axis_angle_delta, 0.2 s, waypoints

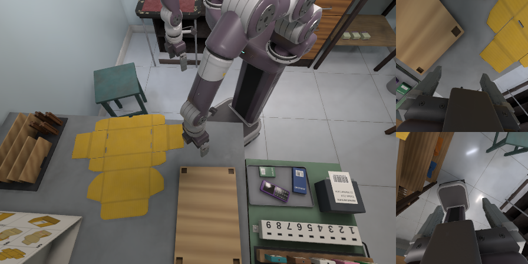R 308 -161 139, 0 0 -100, 0 -100 0, 94. L 481 231 119, 0 0 -100, 0 -100 0, 94. Base. Camera 638 479 799, -25 -37 -89, -81 58 -1

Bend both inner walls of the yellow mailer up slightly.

right position: 0.1 -0.1 -0.1; rotation: 0.34 0.93 -0.10 0.1
left position: 0.1 -0.1 0.0; rotation: 0.96 0.29 0.06 0.2
base: 1.2 -1.8 2.6
